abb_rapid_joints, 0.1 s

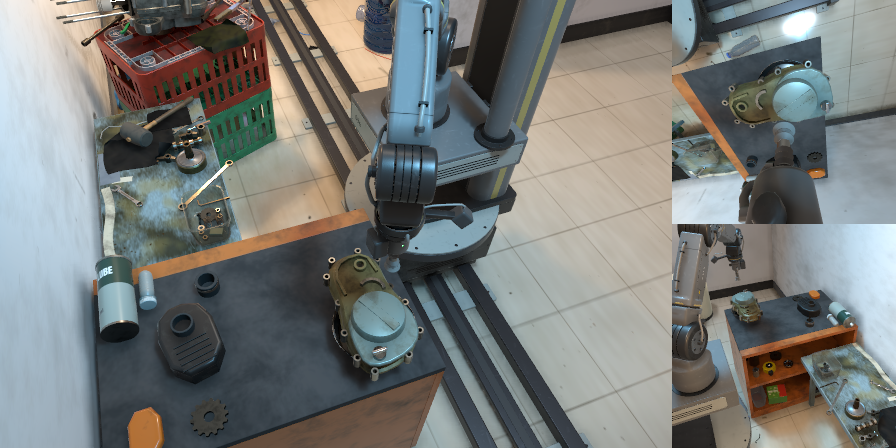R joints -51 33 11 86 -7 62 64, 334 456 297, 0 0 -100, 0 100 0, 40. Torso joints 136. Base. Camera 575 857 946, -22 -60 -77, -94 35 0
MoveAbsJ [-50.8,32.6,11.4,85.9,-6.9,62.2,63.7], vmax, fine, tool0;
g_MoveTo 40.0;
Set_torso [136.4];
Set_base [0.0,0.0,0.0];

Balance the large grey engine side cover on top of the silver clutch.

Stop;
